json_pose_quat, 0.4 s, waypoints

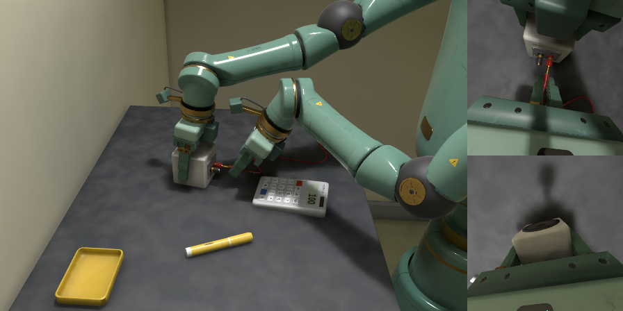R 594 -46 34, 13 -3 -99, -20 -98 0, 75. L 494 -37 37, 52 -9 -85, -19 -98 -1, 8. Base. Camera 412 760 570, 9 -84 -53, -99 -12 1
{"right": {"position": [0.594, -0.046, 0.034], "rotation": [0.006, 0.993, -0.098, 0.068], "gripper": 0.075}, "left": {"position": [0.494, -0.037, 0.037], "rotation": [0.020, 0.957, -0.094, 0.274], "gripper": 0.008}, "base": [0.000, 0.000, 0.000]}

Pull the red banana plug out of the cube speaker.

{"right": {"position": [0.595, -0.048, 0.033], "rotation": [0.004, 0.993, -0.097, 0.068], "gripper": 0.064}, "left": {"position": [0.471, -0.033, 0.045], "rotation": [0.024, 0.958, -0.091, 0.271], "gripper": 0.000}, "base": [0.000, 0.000, -0.001]}
